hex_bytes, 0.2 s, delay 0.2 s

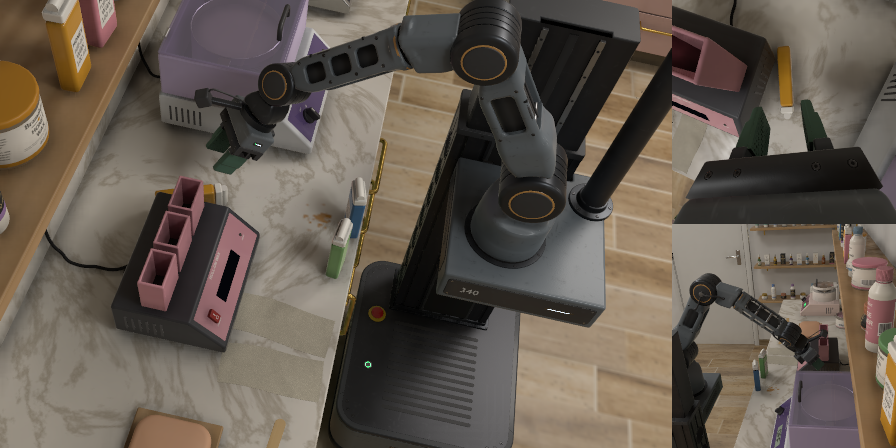R -78 1082 881, -54 82 -20, -33 1 95, 41. Camera 2097, 9 82 57, 99 -12 0

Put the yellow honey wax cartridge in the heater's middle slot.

7D37FB8A78008008005D6
